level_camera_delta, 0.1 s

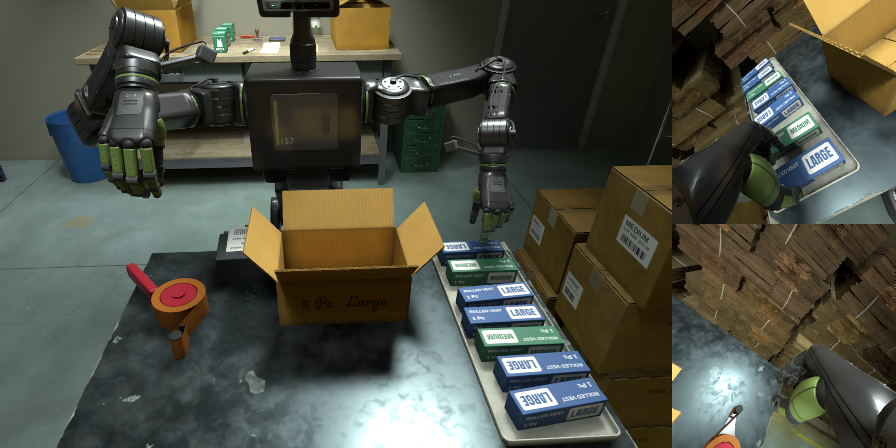R -276 317 629, 0 100 0, 5 0 -100, 18, tips 15 31 124, 21 63 125, 4 64 125, -12 65 122, -27 67 109. L 334 584 921, -9 99 13, -6 -13 99, 38, tips 15 -11 124, 15 -83 126, 6 -44 74, -10 -40 66, -21 -39 60. Base. Camera 680, 0 53 85, 100 0 0

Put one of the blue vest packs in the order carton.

R500500500500500500502t500498500i500501500m500500500r500500500l500500500 L501514499500500500499t500500500i500500500m500500501r500500501l500500500 B500500500
